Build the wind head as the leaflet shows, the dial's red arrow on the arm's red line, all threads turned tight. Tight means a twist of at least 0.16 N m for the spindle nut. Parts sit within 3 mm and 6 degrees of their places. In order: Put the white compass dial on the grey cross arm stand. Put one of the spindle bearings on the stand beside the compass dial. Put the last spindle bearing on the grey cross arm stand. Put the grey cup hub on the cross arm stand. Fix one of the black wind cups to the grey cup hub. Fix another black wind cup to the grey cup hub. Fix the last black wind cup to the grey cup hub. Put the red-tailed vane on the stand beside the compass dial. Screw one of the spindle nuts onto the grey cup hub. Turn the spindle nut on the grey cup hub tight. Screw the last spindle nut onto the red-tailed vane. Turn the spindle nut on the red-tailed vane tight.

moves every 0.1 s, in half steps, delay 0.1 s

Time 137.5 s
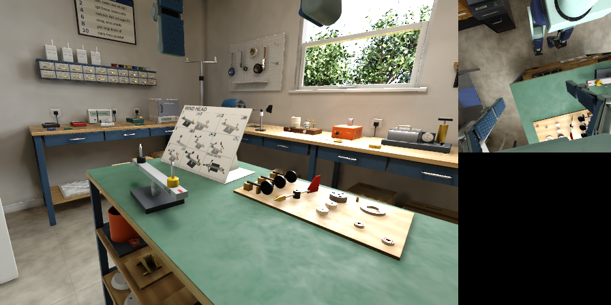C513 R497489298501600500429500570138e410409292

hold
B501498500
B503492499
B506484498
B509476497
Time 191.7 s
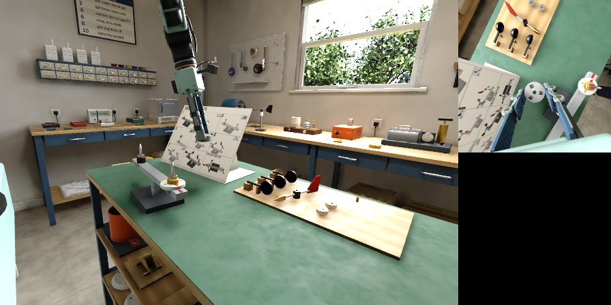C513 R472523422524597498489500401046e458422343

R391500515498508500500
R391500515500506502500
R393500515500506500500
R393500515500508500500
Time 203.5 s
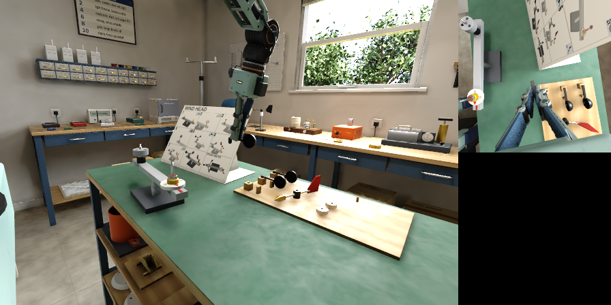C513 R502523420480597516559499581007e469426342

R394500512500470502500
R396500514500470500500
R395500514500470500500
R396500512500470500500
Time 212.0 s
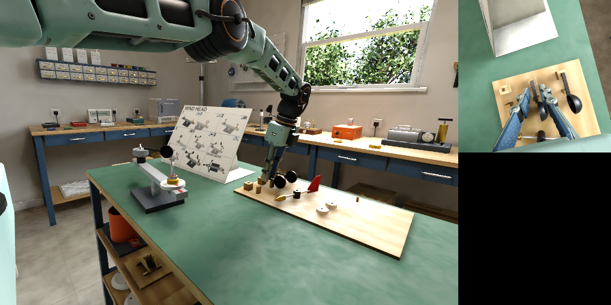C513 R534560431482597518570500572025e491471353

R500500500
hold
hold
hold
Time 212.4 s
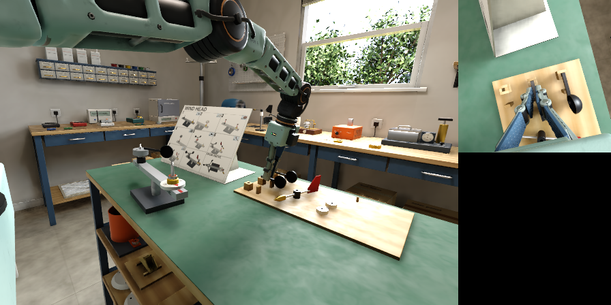C513 R533560431482597518570500572007e491471353

hold
hold
hold
R500482500
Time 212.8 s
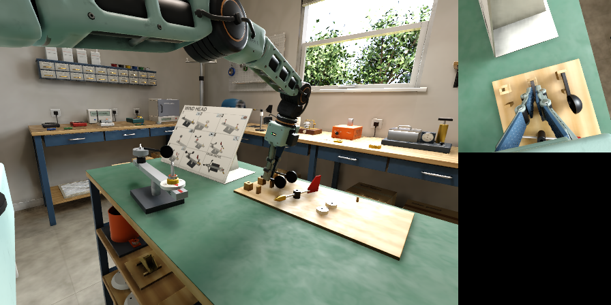C513 R533560431482597518570500572007e491471353

R500462500
R500440500
R500432500
R496418501
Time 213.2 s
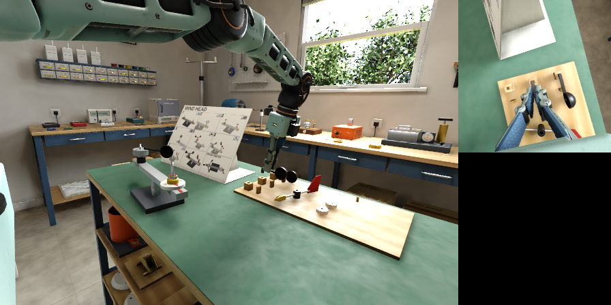C513 R534550431482597519570499572007e490467353

R491406498
R474402496498498500500
R458410495498490500500
R450436495498464500500
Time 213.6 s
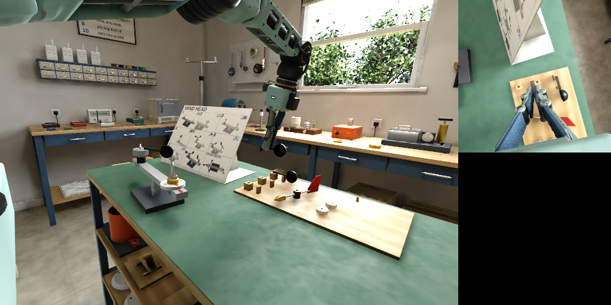C513 R528528430481597518567499574007e486453351

R447458494500436502500
R445478492499422502500
R442486491499418502500
R439492492499420502500
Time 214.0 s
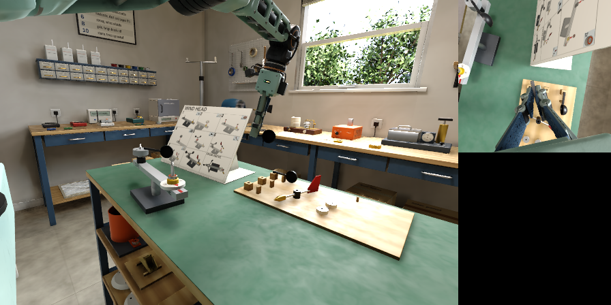C513 R517522429475597506521500598007e484454353

R438496490499420502500
R438500490500420500500
R440500489500420500500
R438498490500420500500
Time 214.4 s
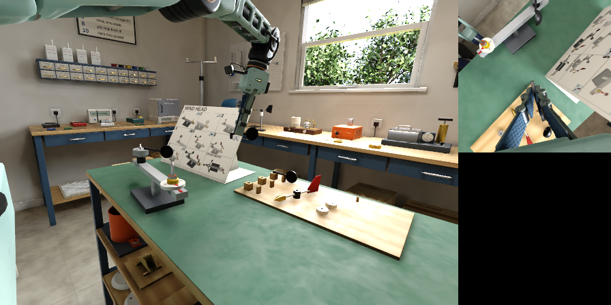C513 R505521427476597492468499595007e479455356

R439500492498420500500
R440500491498420500500
R440500491499422502500
R439500492500420502500
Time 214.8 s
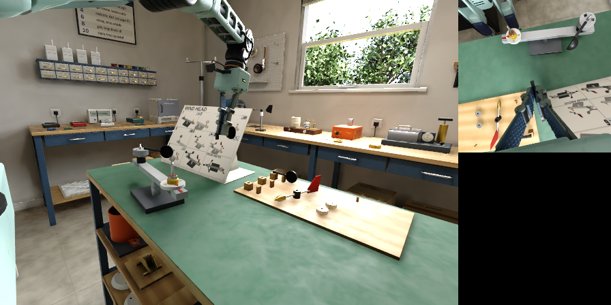C513 R492521425484597479420500560007e470450359

R440500491500422500500
R440498491500422500500
R441498493500420500500
R441498493500420502500
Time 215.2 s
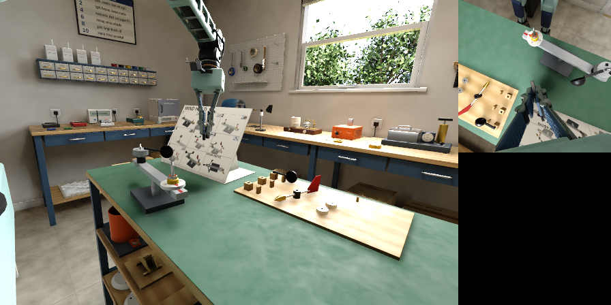C513 R478521423499597474400500504007e460441358

R441500493498422500500
R441500493498422500500
R441498493500422502500
R441498493500422502500
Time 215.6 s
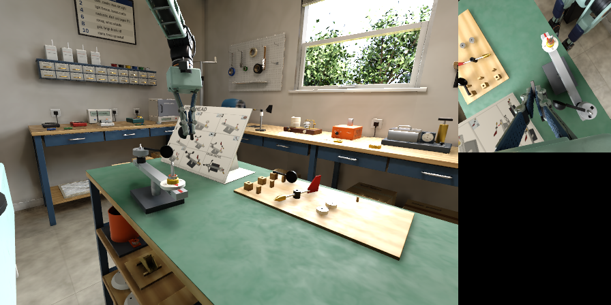C513 R465521422514596478415499447007e451433354

R439498494500420500500
R439500496500422500500
R437500494499420502500
R439500494499420502500
